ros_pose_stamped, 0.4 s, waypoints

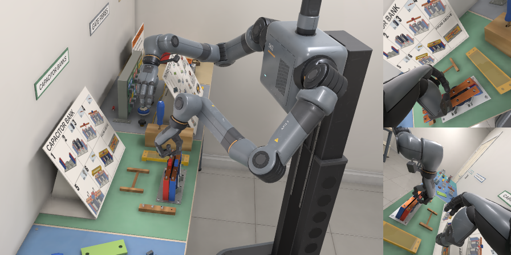R 527 -190 244, 9 19 -98, 42 88 21, 59, tips 17 9 124, 27 84 125, 6 84 125, -13 40 66. L 477 -13 112, -26 15 -95, -93 24 29, 0, tips 17 -36 107, 24 -53 110, 6 -44 68, -13 -41 60. Base. Camera 799 1281 1056, -25 -82 -52, -97 25 6
right_pose: {position: {x: 0.5274, y: -0.1901, z: 0.2436}, orientation: {x: 0.219, y: 0.970, z: 0.104, w: 0.022}}
right_gripper: {position: 0.0586}
right_thumb: {thumb_x: 0.0167, thumb_y: 0.0090, thumb_z: 0.1239}
right_index: {index_x: 0.0270, index_y: 0.0842, index_z: 0.1251}
right_middle: {middle_x: 0.0056, middle_y: 0.0840, middle_z: 0.1247}
right_ring: {ring_x: -0.0131, ring_y: 0.0405, ring_z: 0.0662}
left_pose: {position: {x: 0.4773, y: -0.0127, z: 0.1120}, orientation: {x: 0.601, y: -0.785, z: -0.140, w: 0.056}}
left_gripper: {position: 0.0000}
left_thumb: {thumb_x: 0.0168, thumb_y: -0.0360, thumb_z: 0.1073}
left_index: {index_x: 0.0244, index_y: -0.0530, index_z: 0.1098}
left_middle: {middle_x: 0.0056, middle_y: -0.0443, middle_z: 0.0682}
left_ring: {ring_x: -0.0133, ring_y: -0.0413, ring_z: 0.0605}
base: {forward: 0.0000, left: 0.0000, turn_left: 0.000}

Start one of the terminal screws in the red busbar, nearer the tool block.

right_pose: {position: {x: 0.5271, y: -0.1890, z: 0.2445}, orientation: {x: 0.221, y: 0.970, z: 0.103, w: 0.022}}
right_gripper: {position: 0.0589}
right_thumb: {thumb_x: 0.0166, thumb_y: 0.0082, thumb_z: 0.1234}
right_index: {index_x: 0.0272, index_y: 0.0846, index_z: 0.1251}
right_middle: {middle_x: 0.0056, middle_y: 0.0841, middle_z: 0.1248}
right_ring: {ring_x: -0.0133, ring_y: 0.0403, ring_z: 0.0661}
left_pose: {position: {x: 0.4752, y: -0.0204, z: 0.1080}, orientation: {x: 0.601, y: -0.785, z: -0.140, w: 0.055}}
left_thumb: {thumb_x: 0.0177, thumb_y: -0.0386, thumb_z: 0.1058}
left_index: {index_x: 0.0245, index_y: -0.0508, index_z: 0.1089}
left_middle: {middle_x: 0.0056, middle_y: -0.0443, middle_z: 0.0676}
left_ring: {ring_x: -0.0135, ring_y: -0.0413, ring_z: 0.0606}
